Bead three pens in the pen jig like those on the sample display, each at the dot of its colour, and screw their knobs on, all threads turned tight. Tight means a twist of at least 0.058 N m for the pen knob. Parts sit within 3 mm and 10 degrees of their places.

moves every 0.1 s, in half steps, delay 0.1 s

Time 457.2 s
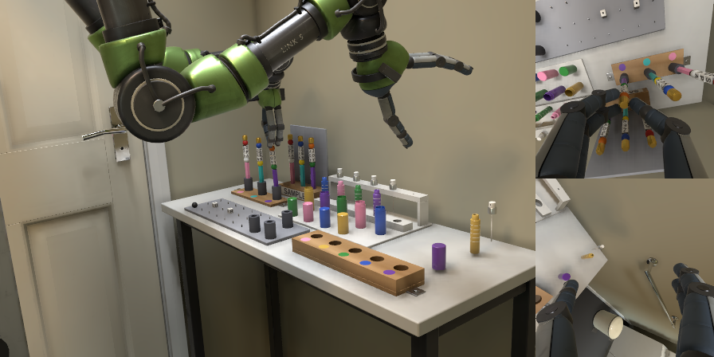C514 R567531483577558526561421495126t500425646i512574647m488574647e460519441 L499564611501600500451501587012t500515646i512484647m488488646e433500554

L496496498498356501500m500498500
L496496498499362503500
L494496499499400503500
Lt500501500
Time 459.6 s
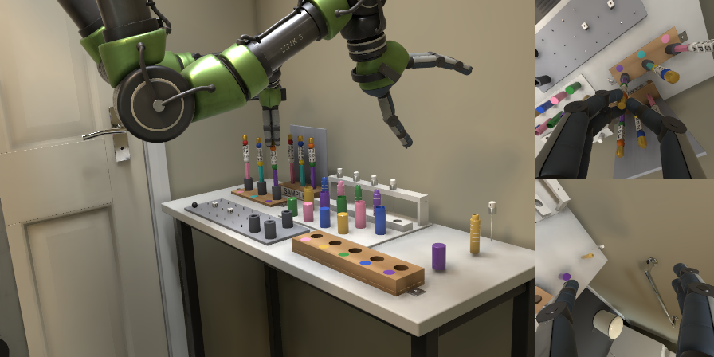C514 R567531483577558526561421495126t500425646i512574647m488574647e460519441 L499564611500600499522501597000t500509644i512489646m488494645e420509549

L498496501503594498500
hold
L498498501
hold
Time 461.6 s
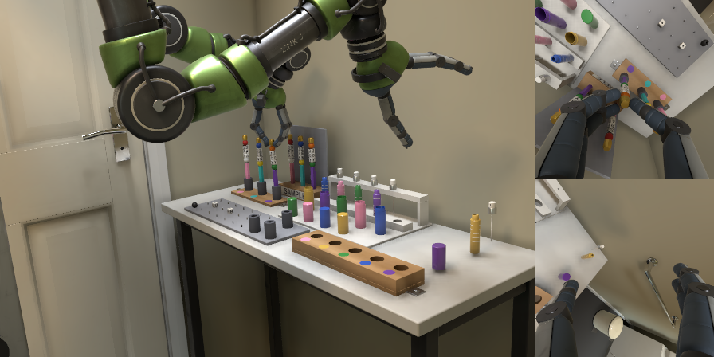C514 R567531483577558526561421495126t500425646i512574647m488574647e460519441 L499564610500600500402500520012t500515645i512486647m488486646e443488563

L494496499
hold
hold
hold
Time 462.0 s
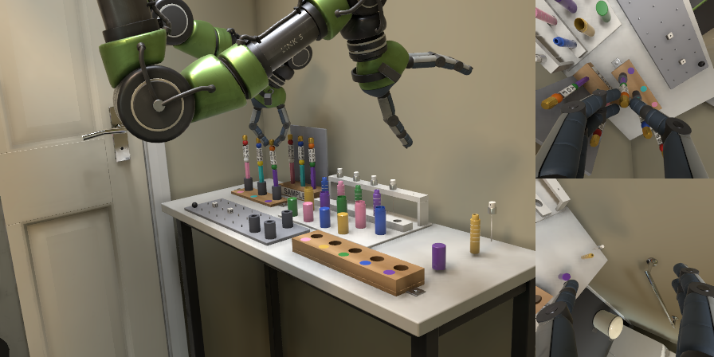C514 R567531483577558526561421495126t500425646i512574647m488574647e460519441 L498563610500600500401500511012t500515645i512486647m488486647e444486564

L496498498502502499500t500496500i500505500m500505500
L495498496502504499500
L495498496500506500500t500496500i500505500m500505500
L496498498500510500500t500501500i500501500m500505500
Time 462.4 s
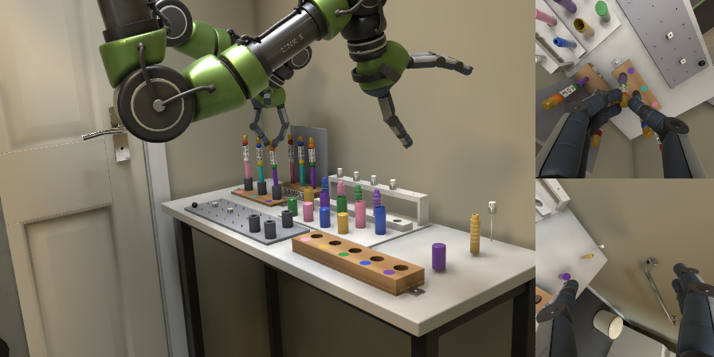C514 R567531483577558526561421495126t500425646i512574647m488574647e460519441 L498563610500600500401500513006t500513646i512488647m488490647e443488563

L499498498500532500500m500505500
L501500502500558500500t500498500i500503499m500501500
L501500502500590500500t500494498i500505498m500502499
L501500502500614500500t500491497i500508497m500503498
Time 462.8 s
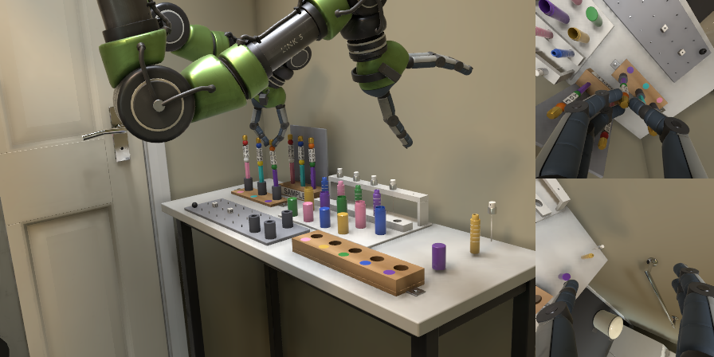C514 R567531483577558526561421495126t500425646i512574647m488574647e460519441 L498563610500600499408500538004t500512646i512489647m488494647e441491561

L501498502502628499500t500491496i500509496m500505497
L499498503502634499500
L498498501502636499500
L498498501502636499500i500508497
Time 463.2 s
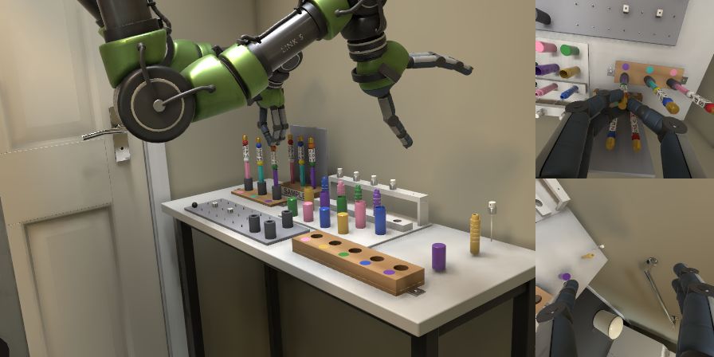C514 R567531483577558526561421495126t500425646i512574647m488574647e460519441 L499564611500600499457501590000t500510644i512490646m488495645e431502553

L500498500502636499500m500503499
L500498500502636499500
L500498500502636499500
L502498499503630498500
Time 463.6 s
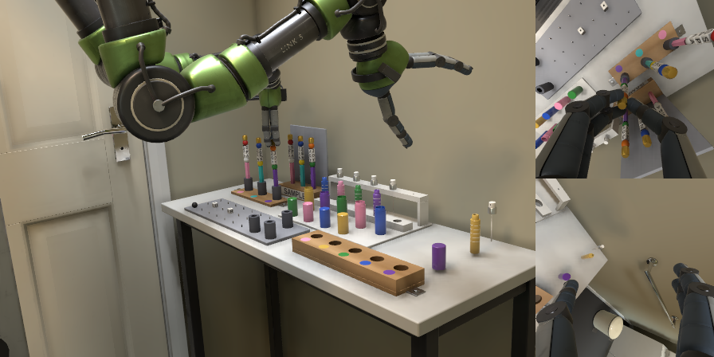C514 R567531483577558526561421495126t500425646i512574647m488574647e460519441 L499564611499600499532501595000t500510644i512490647m488495645e420509549

L501496502503594498500
hold
L498498501501520497500t500495498m500502499
Lt500496499i500507498m500501500
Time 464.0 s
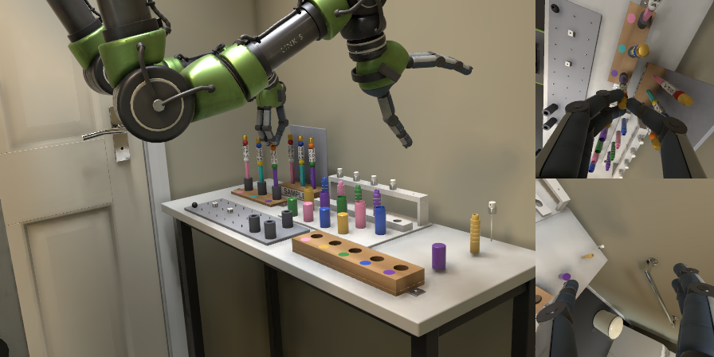C514 R567531483577558526561421495126t500425646i512574647m488574647e460519441 L500563611500600500567500574000t500510644i512490647m488495645e416511549

hold
L497498499500500500500
hold
L497498499500488500500t500498499i500503499m500501500
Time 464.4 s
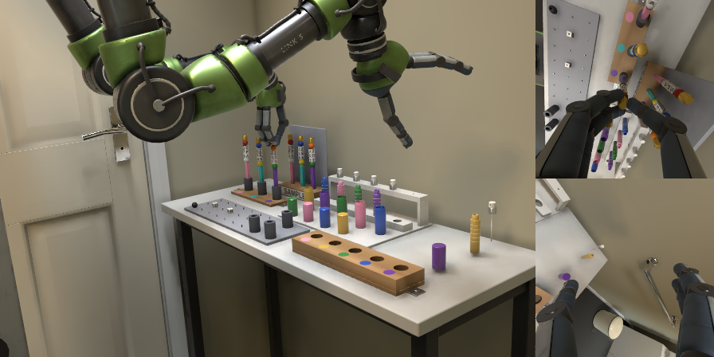C514 R567531483577558526561421495126t500425646i512574647m488574647e460519441 L500563611500600500567500574001t500511645i512490647m488495646e416511549

L497498499500470500500t500500499i500500499m500500499
L497500499500440500500t500502500i500498500m500498500
L494500499498406501500t500503500i500497500m500497500
L494498499500378500500t500504500i500496500m500495500
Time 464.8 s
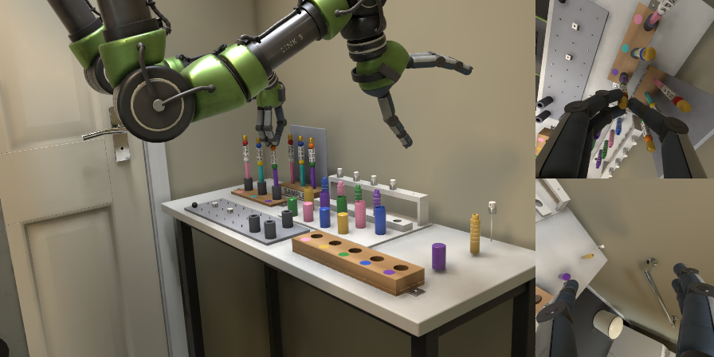C514 R567531483577558526561421495126t500425646i512574647m488574647e460519441 L499564611500600499545501589005t500513645i512488647m488494646e418510549

L496498501501362502500t500502500
L496496501503356501500
L496496501503356501500m500495501
L494496499501356502500
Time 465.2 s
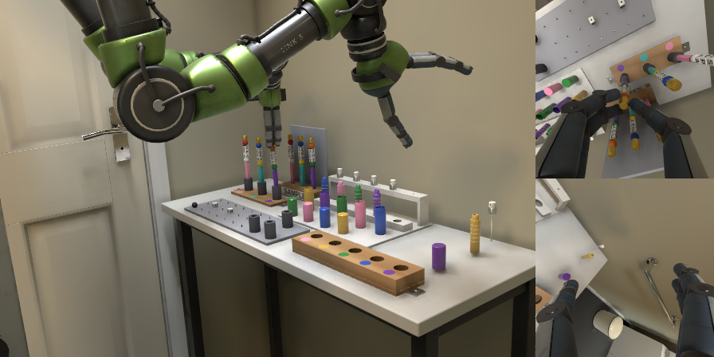C514 R567531483577558526561421495126t500425646i512574647m488574647e460519441 L499564611500600499469501595010t500515645i512485647m488489646e428504552

L494496499501356502500
L496496498500356500500t500501501
L496496498500356500500
L494496499499380503500m500499500
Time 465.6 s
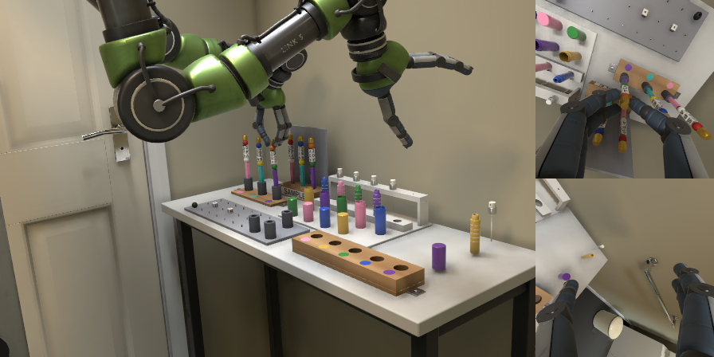C514 R567531483577558526561421495126t500425646i512574647m488574647e460519441 L499564610501600500410501543013t500516646i512485647m488487646e440493560

L494496499499424503500
L494496499499464503500
hold
hold
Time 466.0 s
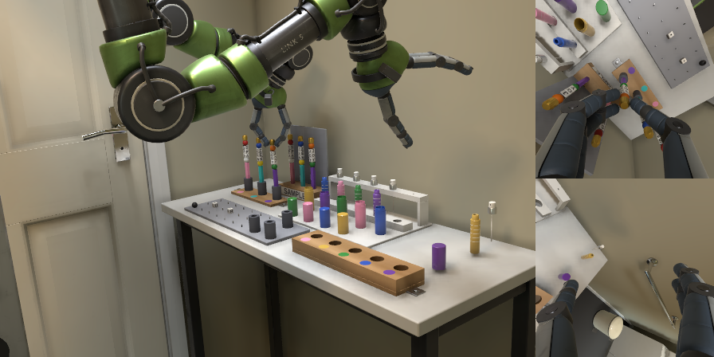C514 R567531483577558526561421495126t500425646i512574647m488574647e460519441 L498564610500600500401500511013t500516646i512485647m488486646e444487564

hold
L496498498499502498500t500495500i500505500m500503501
L496498498499504498500t500494500i500506500m500504501
L494498499500506500500t500494500m500505500
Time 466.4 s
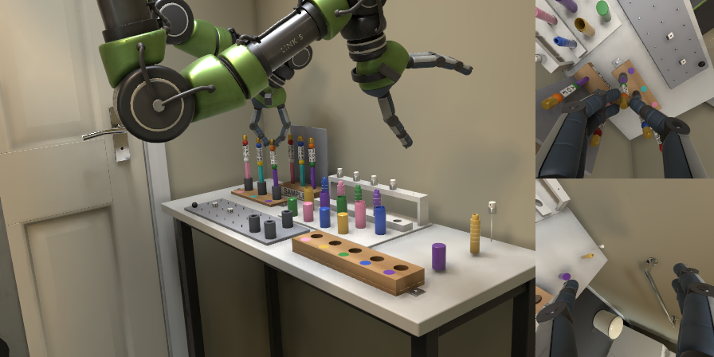C514 R567531483577558526561421495126t500425646i512574647m488574647e460519441 L498563610500600500401500511008t500513646i512488647m488487647e444487564

L496498498502512499500t500494500i500506500m500506500
L497500499502532499500t500498499i500502499m500502499
L500500500502558499500t500495497i500504498m500504498
L501500502500590500500t500492496i500505497m500506497
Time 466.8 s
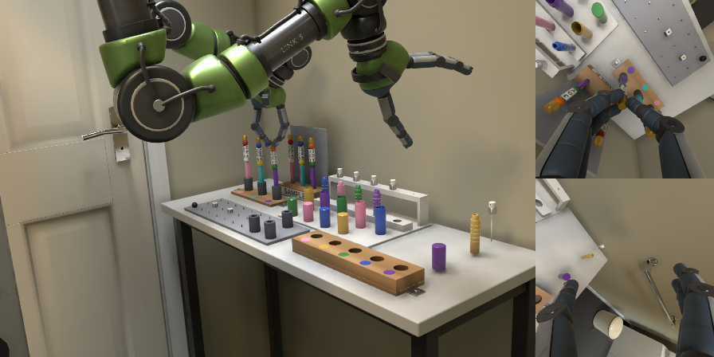C514 R567531483577558526561421495126t500425646i512574647m488574647e460519441 L498563611501600500403501526003t500511646i512491647m488489647e442490562

L500500500500614500500t500490495i500506497m500508496
L500498500500630500500t500492496m500508497
L498498501503634501500
L498496501503636501500t500493497
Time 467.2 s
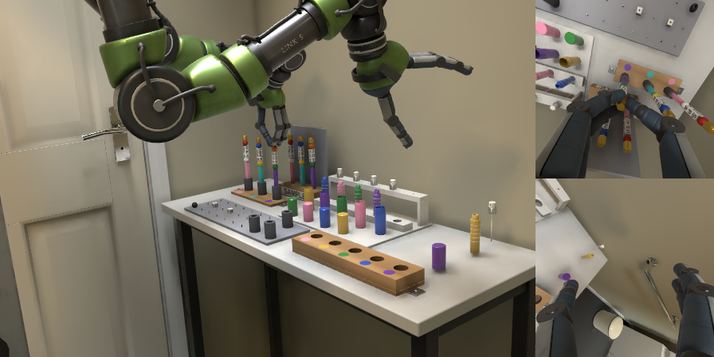C514 R567531483577558526561421495126t500425646i512574647m488574647e460519441 L499564611501600499441501580001t500509645i512493646m488490647e434500555

L500498500503636501500t500494498i500503499
L500498500502636499500t500493498i500504499
L500498500502636499500t500493497
L500498500502636499500m500508497
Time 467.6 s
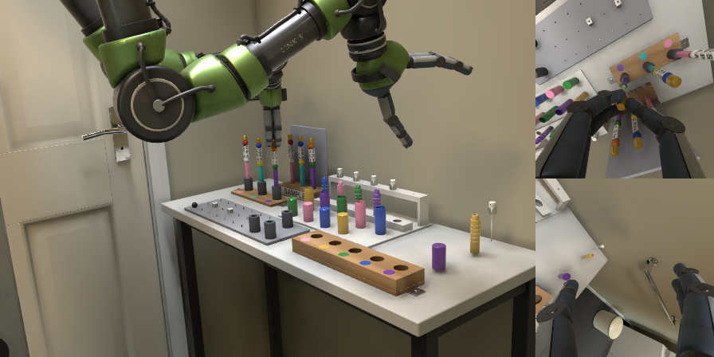C514 R567531483577558526561421495126t500425646i512574647m488574647e460519441 L499564611500600499513501599001t500509645i512493646m488490647e423508550

L502498499502630499500
L501498502503594498500
hold
Lt500494498i500503499
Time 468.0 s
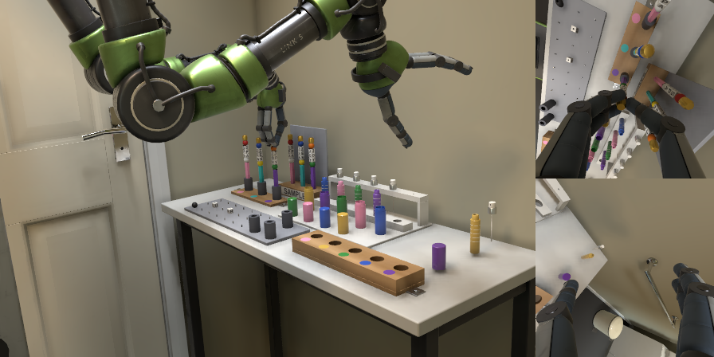C514 R567531483577558526561421495126t500425646i512574647m488574647e460519441 L500564611500600500566500576000t500509645i512493646m488490647e417510549

Lt500495498i500502499m500507497
L499498498500502500500
hold
hold
hold
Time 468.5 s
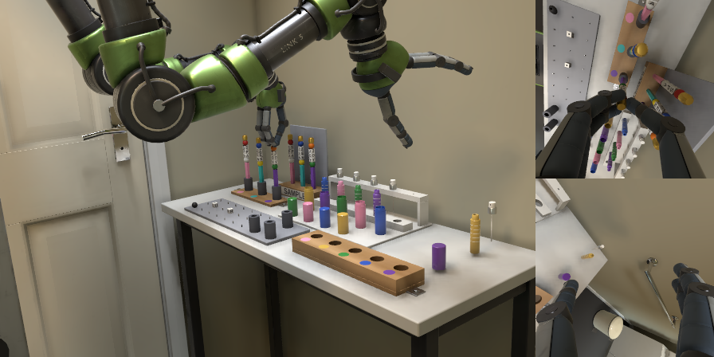C514 R567531483577558526561421495126t500425646i512574647m488574647e460519441 L500564611500600500567500574001t500509645i512493646m488490647e416511549

L496498498500480500500t500497499i500501500m500503499
L496498498500456500500t500499500i500501500m500501500
L494498499500420500500t500502500i500498500m500499500
L494498499500390500500t500503500i500497500m500498500
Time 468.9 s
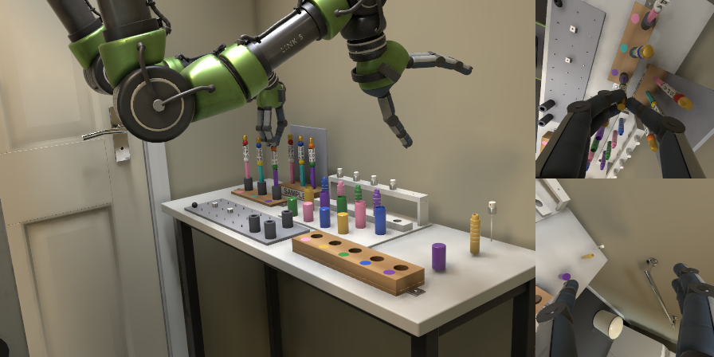C514 R567531483577558526561421495126t500425646i512574647m488574647e460519441 L500564611500600500557500582002t500510646i512492646m488489647e417510549

L494498499500368500500t500504500i500495500m500496500
L496498501500358500500
L496498501500356500500
L496496501503356501500t500502500i500498500m500500499
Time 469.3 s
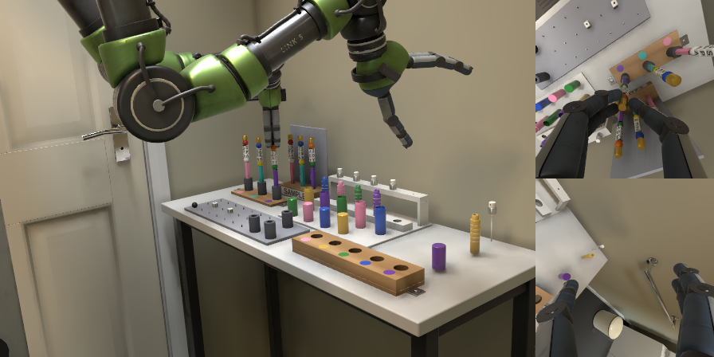C514 R567531483577558526561421495126t500425646i512574647m488574647e460519441 L499564610500600499479501598011t500514646i512488646m488485647e427505551

L494496499501356502500i500498500
L496496498501356502500
L496496498500356500500
L494496499501364502500
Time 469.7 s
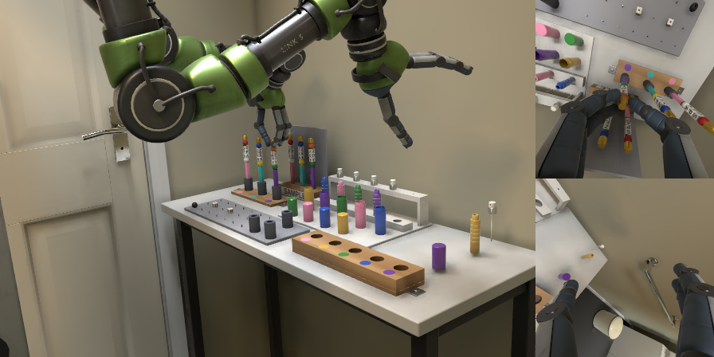C514 R567531483577558526561421495126t500425646i512574647m488574647e460519441 L499564610501600500415501552012t500515646i512486646m488486646e439494559

L493496500499402503500
L494496499499444503500
hold
L496496498
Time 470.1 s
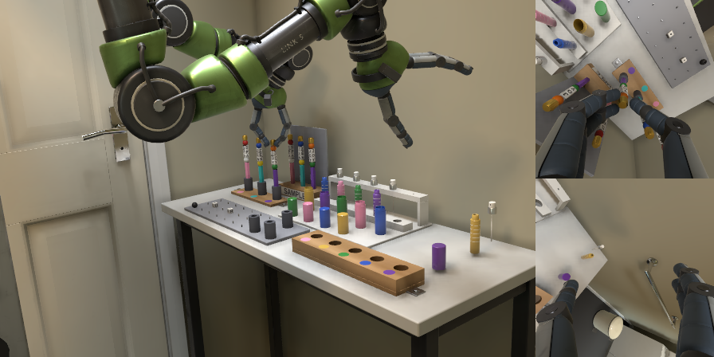C514 R567531483577558526561421495126t500425646i512574647m488574647e460519441 L499564610500600500401500512013t500515646i512486646m488486646e444487564

hold
hold
hold
L497500499500502500500t500495500i500505500m500504500
L499500498500504500500
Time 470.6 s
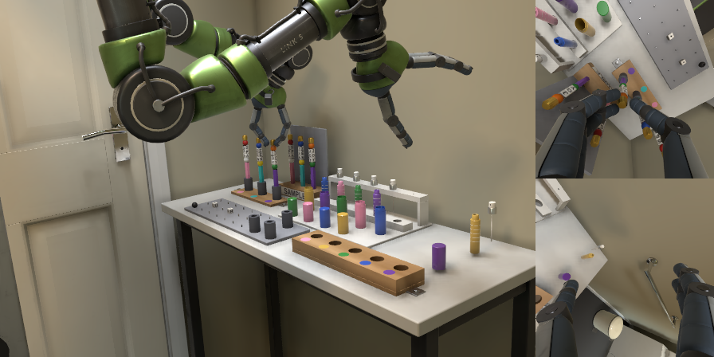C514 R567531483577558526561421495126t500425646i512574647m488574647e460519441 L498563610500600500401500511012t500515646i512486646m488486646e444486564

L499498498500506500500t500495500
L499498498500512500500t500495500i500505500m500504500
L497498499500532500500t500500499i500500499m500502500
L496498501499558498500t500496498i500503499m500502499
